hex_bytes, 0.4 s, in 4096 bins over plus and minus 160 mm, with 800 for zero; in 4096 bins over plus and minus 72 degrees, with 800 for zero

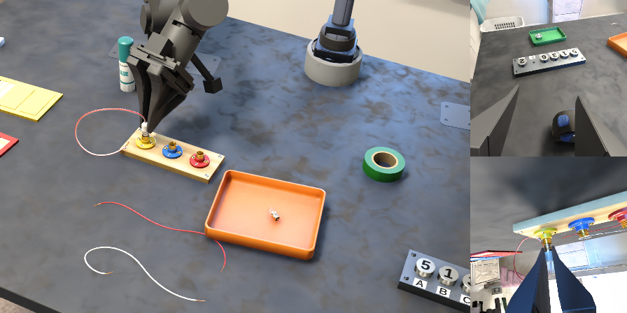R -89 663 824, -44 62 -65, 83 -1 -56, 10. L 470 600 686, -57 42 -71, -71 19 68, 75. Camera 705, 4 66 75, 100 -6 0

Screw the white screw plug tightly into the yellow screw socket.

7FB8037F88008057FEA73800800800800800800000
